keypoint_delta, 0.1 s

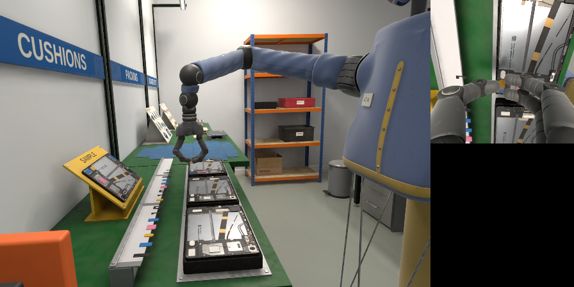R -109 287 1126, 0 100 0, 100 0 7, 5, tips 0 -15 159, 15 13 160, -15 13 160. Base. Camera 1163, -1 18 98, 100 3 0

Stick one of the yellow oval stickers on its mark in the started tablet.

R500503501505500500496500499t500501499i500500500m500499499 B500500500
